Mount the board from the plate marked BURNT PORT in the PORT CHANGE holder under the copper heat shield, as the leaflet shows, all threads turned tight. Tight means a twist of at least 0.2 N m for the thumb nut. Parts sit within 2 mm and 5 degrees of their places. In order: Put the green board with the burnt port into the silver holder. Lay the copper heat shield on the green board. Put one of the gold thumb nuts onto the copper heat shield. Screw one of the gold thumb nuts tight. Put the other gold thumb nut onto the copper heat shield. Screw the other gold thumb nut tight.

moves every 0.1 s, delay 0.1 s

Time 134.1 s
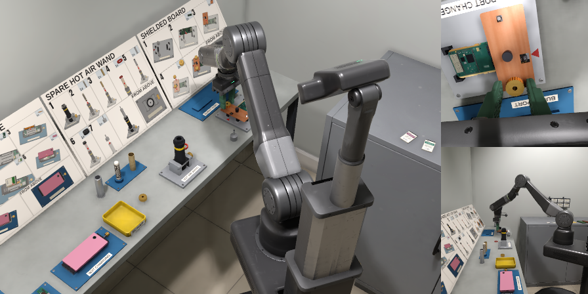C544 R504834659500600500446500416033e514718586

R500499499500446500500
R500500499500446500500
R500500499500446500500
R500500499500447500500
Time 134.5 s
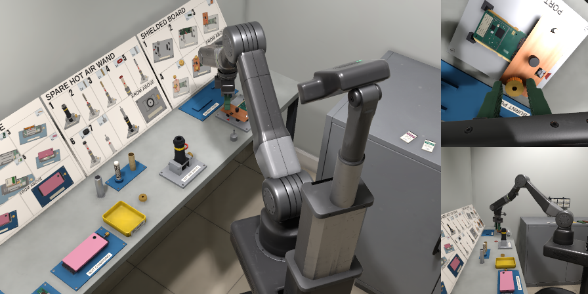C544 R504834659500600500522500403033e514718586

R501500499500447500500
R501500499500446500500
R500500500500446500500
R500499500500447500500
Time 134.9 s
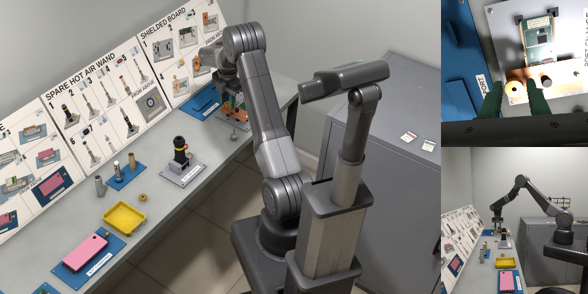C544 R504834658500600500580500439033e514718586

R500499499500447500500
R501499499500446500500
R500500499500446500500
R500500499500450500467
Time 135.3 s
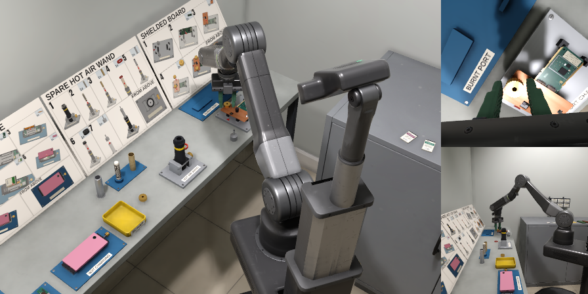C544 R504834659500600500599500514033e514718586

R500500499500469500500
R501499499500488500500
hold
hold
